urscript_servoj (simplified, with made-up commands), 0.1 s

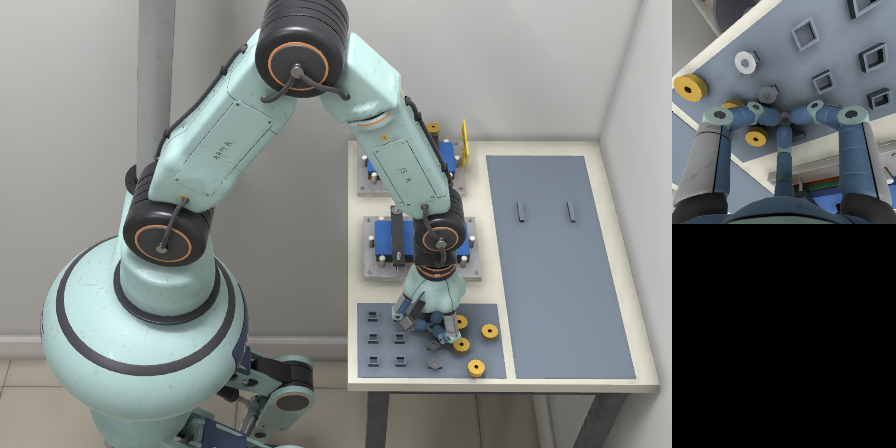R joints 6 16 129 -6 23 -120, 351 -52 6, 4 -6 -100, -49 87 -7, 12, tips 0 -13 133, 14 8 133, -11 7 133. Torso joints 192. Base. Camera 194 -843 1209, 0 64 -77, 100 -1 -1
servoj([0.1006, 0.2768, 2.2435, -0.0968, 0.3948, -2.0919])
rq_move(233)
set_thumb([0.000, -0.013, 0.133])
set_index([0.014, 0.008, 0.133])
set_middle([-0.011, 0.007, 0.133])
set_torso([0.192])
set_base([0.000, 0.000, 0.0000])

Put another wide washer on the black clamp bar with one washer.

servoj([0.1009, 0.2799, 2.2426, -0.0966, 0.3931, -2.0925])
rq_move(255)
set_thumb([0.000, -0.011, 0.130])
set_index([0.007, 0.004, 0.129])
set_middle([-0.008, 0.004, 0.130])
